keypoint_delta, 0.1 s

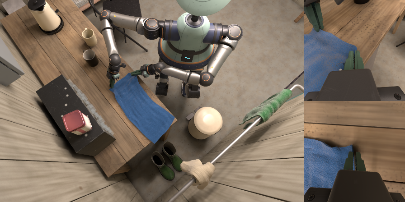R -293 1204 517, -27 91 -33, -63 9 77, 5. L -151 1207 609, -81 58 11, 18 6 98, 2. Camera 1224, -2 95 32, 100 2 0

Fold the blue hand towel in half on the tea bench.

R499494500499502505505501498 L499492501501501495503502504
